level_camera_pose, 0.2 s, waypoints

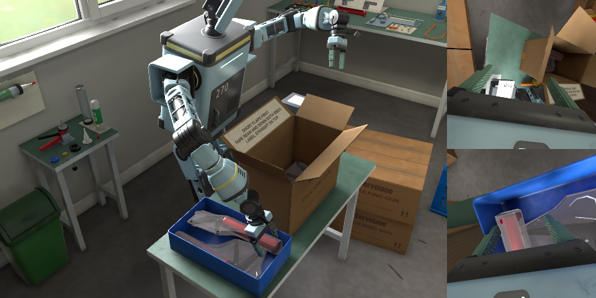R 123 1215 1116, 32 95 -7, -60 15 -78, 90. L 486 833 1827, -4 88 -48, -57 -41 -71, 110. Base. Camera 1293, -2 57 82, 100 3 0
R531804529532595493440515422090 L621708707496588452443459429110 B500500500

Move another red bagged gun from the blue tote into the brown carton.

R523808532517597484439498421087 L621708706496588452443459429110
